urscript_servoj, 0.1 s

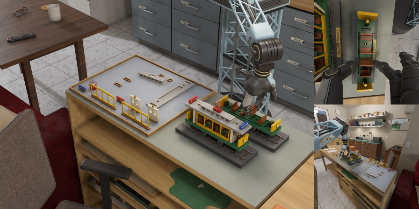R joints -40 70 37 54 -37 77 -120, 551 681 979, -8 -19 -98, -97 -20 12, 32, tips 0 -29 175, 30 99 175, 0 26 178, -30 99 175. Torso joints 631. Camera 1609 1632 1957, -45 -69 -57, -83 56 -2
servoj([-0.6926, 1.2243, 0.6470, 0.9460, -0.6517, 1.3518, -2.0974])
rq_move(201)
set_thumb([0.000, -0.029, 0.175])
set_index([0.030, 0.099, 0.175])
set_middle([0.000, 0.026, 0.178])
set_ring([-0.030, 0.099, 0.175])
set_torso([0.631])

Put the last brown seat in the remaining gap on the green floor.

servoj([-0.6940, 1.2303, 0.6445, 0.9458, -0.6529, 1.3473, -2.0969])
rq_move(226)
set_thumb([0.000, -0.016, 0.171])
set_middle([0.000, 0.004, 0.170])
